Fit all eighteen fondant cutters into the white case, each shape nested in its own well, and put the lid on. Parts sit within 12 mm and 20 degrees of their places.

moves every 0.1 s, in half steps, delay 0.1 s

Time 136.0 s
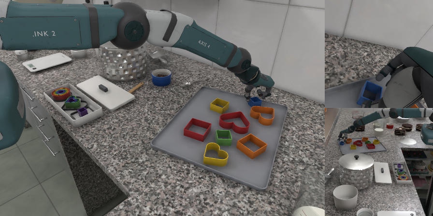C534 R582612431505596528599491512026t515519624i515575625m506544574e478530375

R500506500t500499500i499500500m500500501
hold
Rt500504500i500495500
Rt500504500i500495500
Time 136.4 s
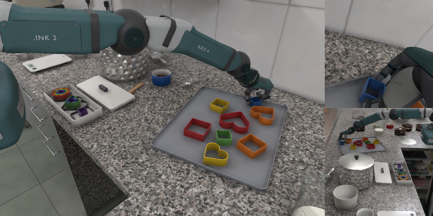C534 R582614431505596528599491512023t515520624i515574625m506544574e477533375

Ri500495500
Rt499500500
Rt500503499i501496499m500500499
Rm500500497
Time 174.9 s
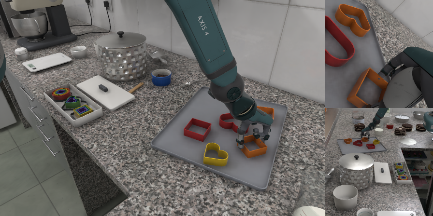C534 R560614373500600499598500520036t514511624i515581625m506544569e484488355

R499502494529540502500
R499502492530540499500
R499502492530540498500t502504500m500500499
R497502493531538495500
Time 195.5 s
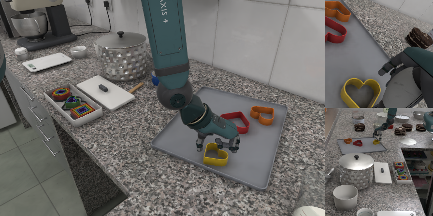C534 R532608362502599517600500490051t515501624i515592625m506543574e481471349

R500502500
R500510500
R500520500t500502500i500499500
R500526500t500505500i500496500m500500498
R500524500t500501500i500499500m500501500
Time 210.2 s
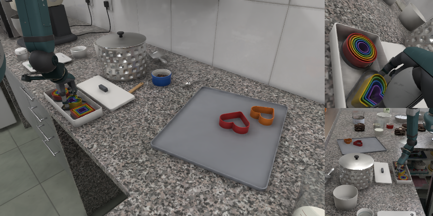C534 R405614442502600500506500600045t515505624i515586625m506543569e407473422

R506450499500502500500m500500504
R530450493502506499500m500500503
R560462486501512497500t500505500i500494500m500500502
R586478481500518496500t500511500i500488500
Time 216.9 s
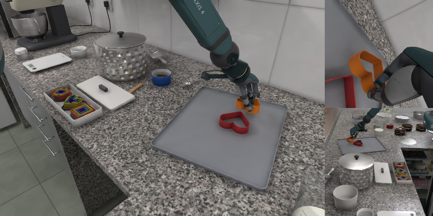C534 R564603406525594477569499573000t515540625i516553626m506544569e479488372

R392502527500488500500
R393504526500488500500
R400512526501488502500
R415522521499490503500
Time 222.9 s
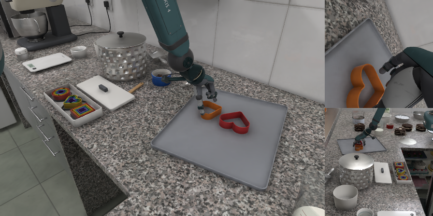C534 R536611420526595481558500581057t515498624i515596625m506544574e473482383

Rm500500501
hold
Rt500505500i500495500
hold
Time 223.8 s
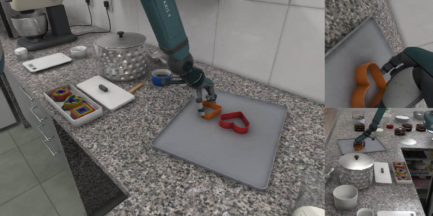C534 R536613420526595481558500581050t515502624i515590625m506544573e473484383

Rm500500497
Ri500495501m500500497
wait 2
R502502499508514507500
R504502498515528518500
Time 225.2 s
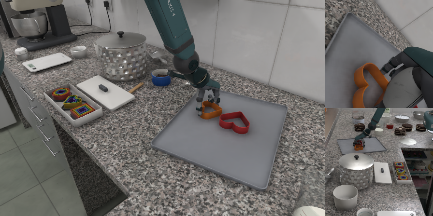C534 R536613420508599490577500563049t515503624i515590626m506544569e474484382

R487440501504508509500
R473448503509522520500
R452458506511532530500
R436466509511540534500
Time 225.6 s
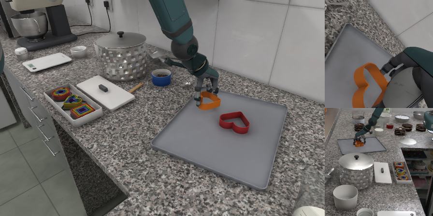C534 R533602420503600491579503561049t515503624i515590626m506544569e472473381

R424474511512544536500
R415482512510546537500
R412486514507548539500
R410488515502550539500
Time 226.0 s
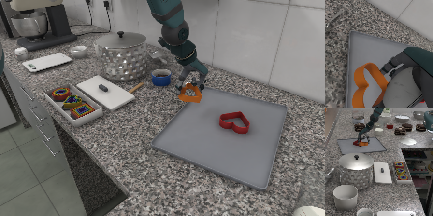C534 R517597423477597503591520536049t515503624i515590626m506544569e467464383

R408488515501550537500
R404490515498552534500
R401492514493552534500
R399496515488552532500
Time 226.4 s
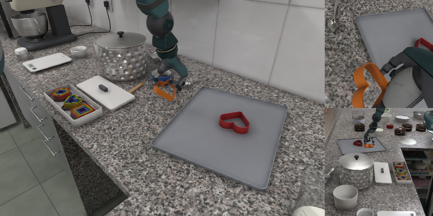C534 R496594426456588518590544501049t515503624i515590626m506544569e461458387

R397498516485550529500
R396498517480550524500
R394500518479548521500
R394502518474546516500
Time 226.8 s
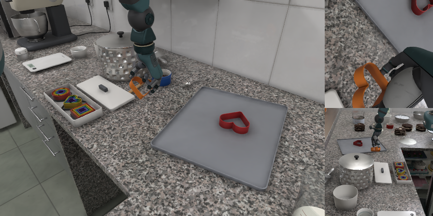C534 R474593430447580528572560465049t515503624i515590626m506544569e452454394

R394504518471544513500
R396506519468542508500
R396510519467538504500
R395510519464534499500
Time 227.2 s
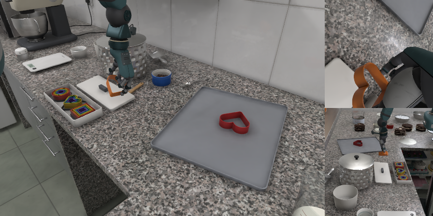C534 R452594434449581530549555433049t515503624i515590626m506544569e441455403

R395512519464532492500
R397514520463530486500
R400516521463528482500
R404518520466524478500
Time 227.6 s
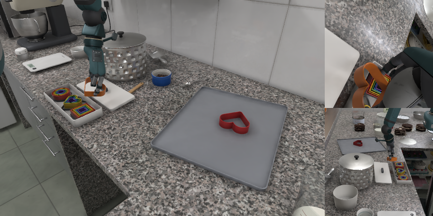C534 R429597438460590518532532411049t515503624i515590626m506544569e425460414

R415522517470520476500
R434526515477516478500
R457528511483514481500
R474528505487510486500
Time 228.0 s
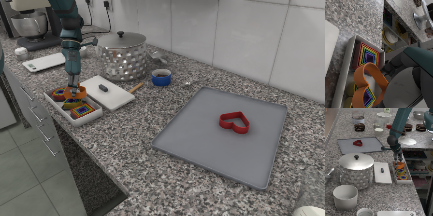C534 R410601441478597502520507402049t515503624i515590626m506544569e408471421

R490520502
R498508501499502498500
hold
hold
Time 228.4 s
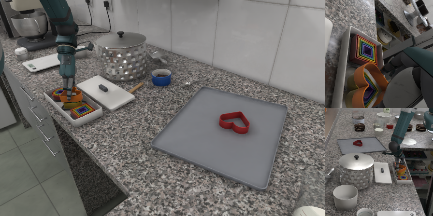C534 R407605442484599497516500401049t515503624i515590626m506544569e405478423

hold
hold
R502502499
R504506498501498502500
R502514499
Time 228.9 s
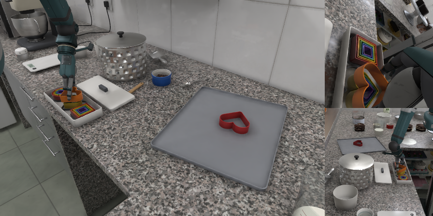C534 R407605442484599498516500401049t515503624i515590626m506544569e405478423

R502520499500500500500
R500524500
R498524501499502498500
R498526501
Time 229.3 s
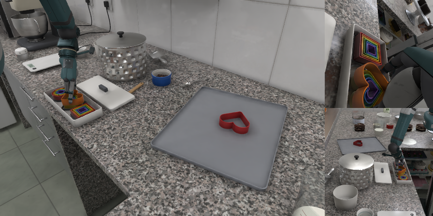C534 R407609442484599497516500401049t515503624i515590626m506544569e405482424

R500524500
R499514498502500499500
R500504500
hold
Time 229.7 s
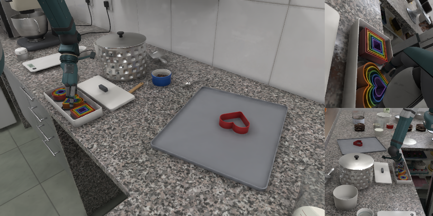C534 R407614442484599497515500401049t515503624i515590626m506544569e405486424

hold
Rt500503500i500498500
Rt500499500i500499500
Rt500498500i500502500
Rt500495500i500504500
hold
Ri500501500m500500501
Ri500501500m500500503
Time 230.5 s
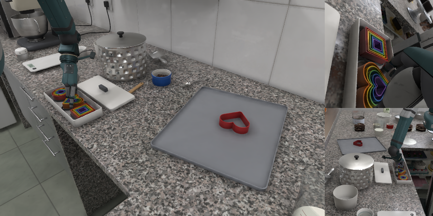C534 R407614442484599498515500401056t515498624i515594625m506544569e405486424

Rm500500504
R500484500t500499500i500502500m500500504
R500458500
R515444493505496506500
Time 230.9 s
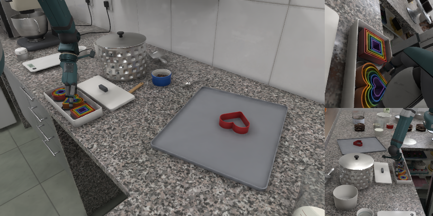C534 R407612442484599498515500401057t515497624i515596625m506543573e405485424

R543448483515488518500
R572460474523482527500t500514500i500488500
R594470466531476530500
R603478462537474527500t500513500i500489500
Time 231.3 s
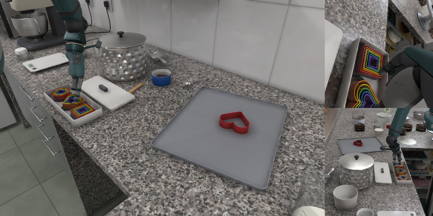C534 R417602439470595508524516404047t515504624i515589626m506544574e413470420

R604482459539472522500t500512500i500489500
R602486463538468516500t500511500i500489500
R600488463537466509500t500510500i500488500
R601488465537464503500t500509500i500487500
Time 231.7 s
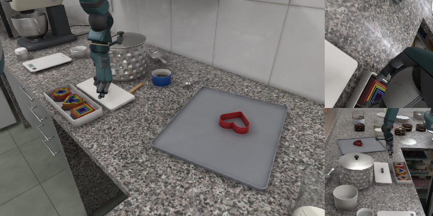C534 R440598431453585525539545420026t515519624i515576626m506544574e433458410

R601488467536462497500t500508500i500487500
R600492468533458491500t500509500i500493499
R600492468529456487500t501500500i500496499
R600494470525454482500t501502499i501495499m500500498
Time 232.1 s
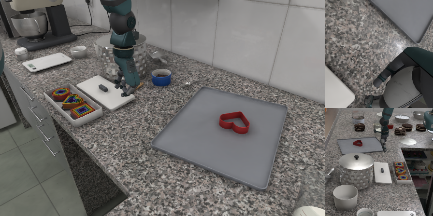C534 R462595423447579530560561448009t515528624i515563625m506544574e448453397

R603494471522450477500t500499500i500501500m500500501
R603496471519448474500t500504499i500498499m500500499
R604498468513448470500m500500498
R604500468509446467500m500500497
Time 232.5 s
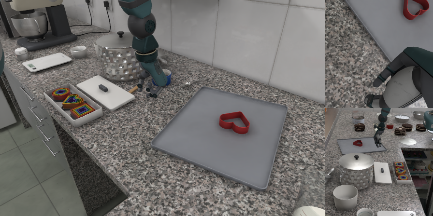C534 R483594416450584523583554483007t515529624i516560624m507544573e458453386

R602502469505444463500m500500497
R600504468500444461500m500500497
R598508469495444460500
R598508469490444458500
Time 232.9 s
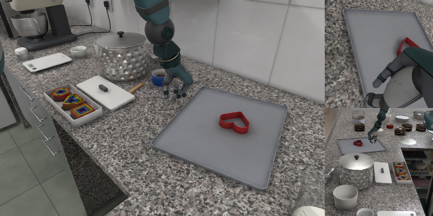C534 R505595409468595507593530520005t516531623i516559624m507544569e465455379

R593512469485446458500
R590512470483448457500
R588514471478450457500
R586518472476452456500
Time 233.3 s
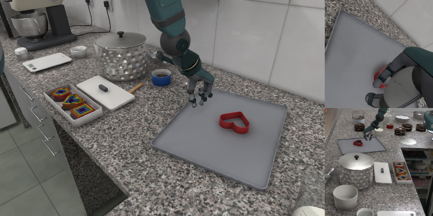C534 R526597402498599489584507553005t516531623i516559624m507544569e471462374

R587520469473454455500
R583524471471458456500
R578528473470462459500
R563534478470466463500
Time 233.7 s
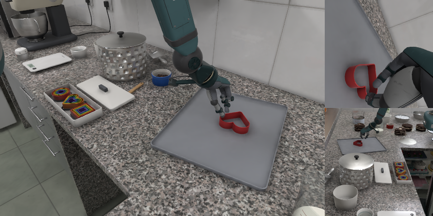C534 R546601395535590475563497577005t516531623i516559624m507544569e476472371

R544540485475474470500
R524534491484482479500
R509518496491492491500
R502504499
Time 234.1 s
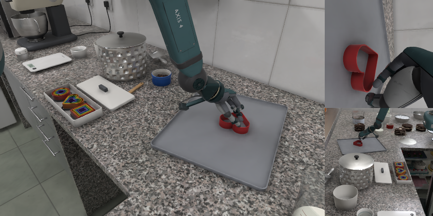C534 R555608392555577469549500587005t516531623i516559624m507544569e480484369

hold
hold
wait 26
R500502500
R500516500
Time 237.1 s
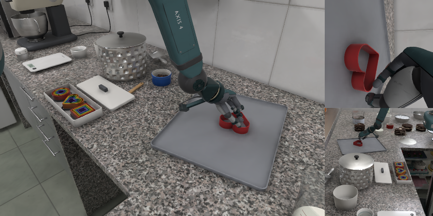C534 R555608392555577469549500587005t516531623i516559624m507544569e480485369

R501528502
R501532502
R498526501
R498514501
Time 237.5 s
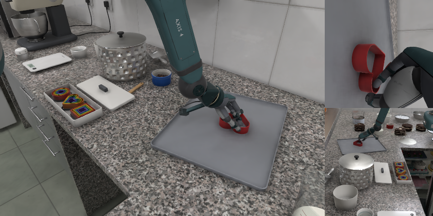C534 R555613392555577469549500587005t516531623i516559624m507544569e480489369

hold
R500500500
Rt500502501i500500501m499500506
hold
Rt500502501i500499501m500500504
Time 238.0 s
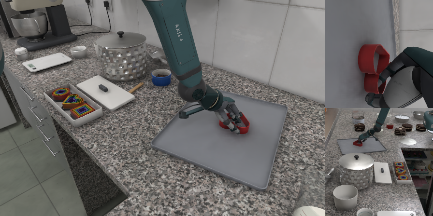C534 R555615392555577469549500587005t516532623i516559624m506544570e480491369

Rt499504501i500497501
Rt499504500i500496500
Rt500505500i501495500
Rt500506500i501494500
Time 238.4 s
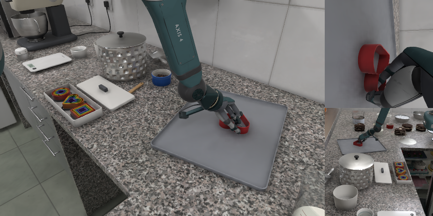C534 R555615392555577469549500587000t515535625i516557626m506544574e480491369

hold
Rt500505500
Rt500504498i500495498m500500499
Ri501495498m500500497
